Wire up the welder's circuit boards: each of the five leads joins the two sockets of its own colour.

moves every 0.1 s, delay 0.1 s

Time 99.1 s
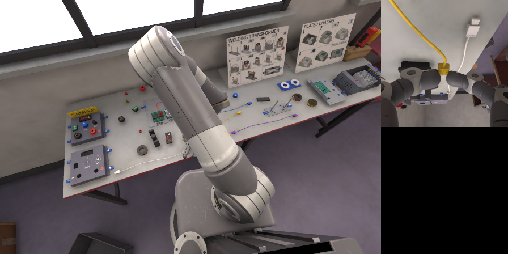C560 R498703344447580474533491406007t500482659i530594677m500512661r470594677e488566331

R496522498
R498516499
R499508500t500513492m500481488
Rt500509494i500499500m500486492r500499500
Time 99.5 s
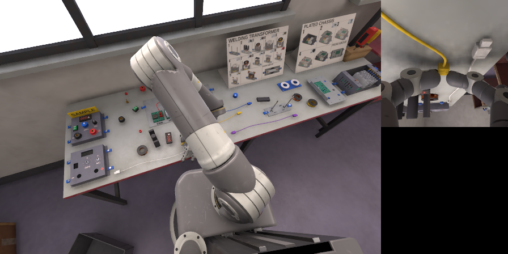C560 R496710344447580474533491406007t500482659i530594677m500512661r470594677e486572334

Rt500507495m500489494
hold
Rt500506496m500491495
Rt500502499m500497498
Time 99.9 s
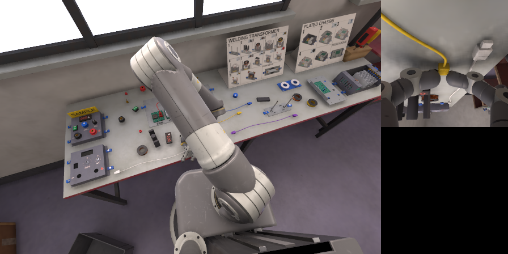C560 R496710344447581474532491406007t500482659i530593677m500512662r470593677e486572334

Rt500499500m500501500
Rt500498500m500502500
Rt500496500m500504500
Rt500495500i500511495m500507500r500511495
